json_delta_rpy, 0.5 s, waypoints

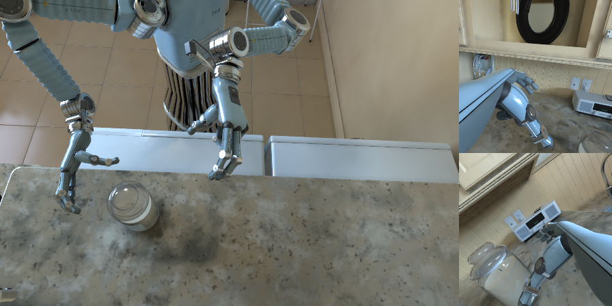R 306 -576 110, 91 31 -27, 32 -95 0, 108, tips 16 9 119, 25 170 118, 7 170 118, -12 171 113, -29 167 91. L 490 -352 295, -10 -72 -68, -94 30 -18, 108, tips 16 -23 126, 26 -155 127, 7 -155 127, -10 -63 72, -21 -61 63. Camera 702 -520 862, -27 33 -90, 69 72 5

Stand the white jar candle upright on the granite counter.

{"right": {"position": {"x": 83.4, "y": 30.0, "z": -23.4}, "rotation": {"roll": -0.5, "pitch": 0.0, "yaw": 0.0}, "thumb": {"thumb_x": 0.1, "thumb_y": 0.1, "thumb_z": 0.1}, "index": {"index_x": -0.1, "index_y": -0.8, "index_z": 0.8}, "middle": {"middle_x": -0.1, "middle_y": -0.2, "middle_z": 0.2}, "ring": {"ring_x": 0.0, "ring_y": -0.3, "ring_z": -0.1}, "little": {"little_x": 0.0, "little_y": 0.3, "little_z": -0.3}}, "left": {"position": {"x": 0.0, "y": 0.4, "z": 0.5}, "thumb": {"thumb_x": 0.0, "thumb_y": -0.2, "thumb_z": 0.0}, "index": {"index_x": 0.1, "index_y": 0.0, "index_z": 0.0}, "ring": {"ring_x": -0.2, "ring_y": -0.1, "ring_z": -0.3}, "little": {"little_x": 0.8, "little_y": 0.0, "little_z": -0.1}}}
